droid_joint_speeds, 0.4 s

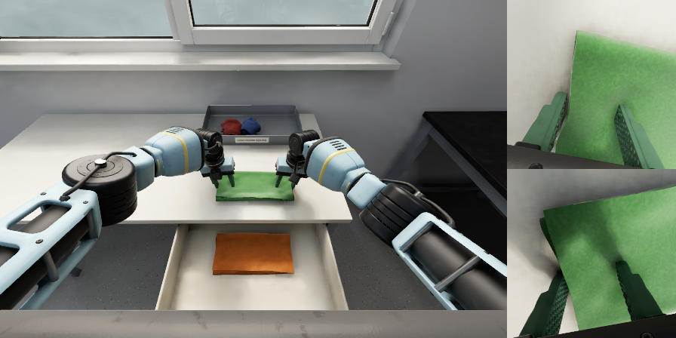R joints 79 6 -58 38 59 -78 25, 620 -118 777, 0 16 -99, 0 99 16, 50. L joints 93 5 -104 34 -78 64 -154, 622 109 778, -1 -15 -99, 0 -99 15, 50. Torso joints 462. Base. Head 0 48. Camera 157 0 1378, 67 0 -74, 0 -100 0

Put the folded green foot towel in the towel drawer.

[-0.02, 0.00, 0.04, 0.00, 0.03, 0.03, -0.02, 0.64, -0.02, 0.01, 0.03, 0.01, 0.03, -0.03, -0.03, 0.64, 0.000, 0.000, 0.000, 0.000, 0.00, 0.00]
